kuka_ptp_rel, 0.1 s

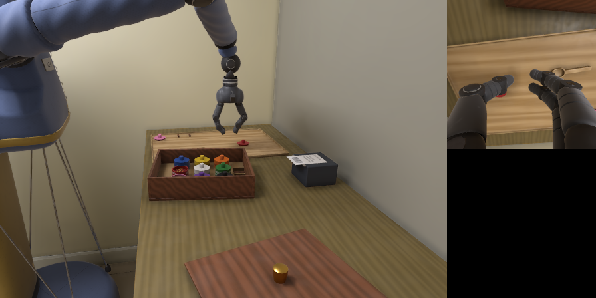R joints 108 22 -116 97 -69 15 -3, 794 -71 106, -1 0 -100, -97 24 1, 30, tips 0 -27 176, 15 26 178, -15 26 178. Torso joints 671. Base. Camera 386 -1275 475, 29 90 -34, 95 -30 1

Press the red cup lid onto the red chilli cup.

PTP_REL {A1 -0.74, A2 -2.16, A3 -0.09, A4 -3.89, A5 -0.05, A6 0.92, A7 -1.46}
GRIP(30.2)
